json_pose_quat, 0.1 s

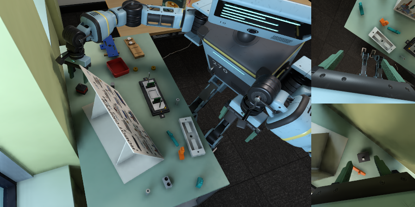R 666 -436 99, 18 10 -98, 49 -87 0, 62. L 380 206 227, 0 0 -100, 0 -100 0, 110. Base. Camera 888 267 874, -43 -39 -81, -75 65 9
{"right": {"position": [0.666, -0.436, 0.099], "rotation": [0.028, -0.962, -0.251, -0.102], "gripper": 0.062}, "left": {"position": [0.380, 0.206, 0.227], "rotation": [0.000, 1.000, 0.000, 0.000], "gripper": 0.110}, "base": [0.000, 0.000, 0.000]}

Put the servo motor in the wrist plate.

{"right": {"rotation": [0.025, -0.962, -0.251, -0.104]}}
